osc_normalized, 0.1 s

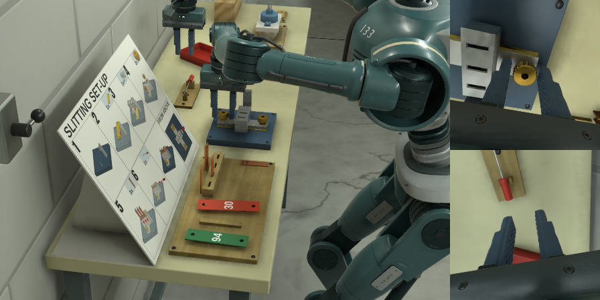R 590 -300 108, 1 0 -100, 100 -1 1, 25. L 444 -64 49, 0 0 -100, 100 -2 0, 32. Base. Camera 216 1493 891, 12 -85 -52, -99 -15 1

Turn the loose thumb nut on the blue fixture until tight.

[0.000, 0.000, 0.000, 0.000, 0.000, 0.000, 0.54, 0.000, 0.000, 0.000, 0.000, 0.000, -0.322, 0.65, 0.000, 0.000, 0.000]
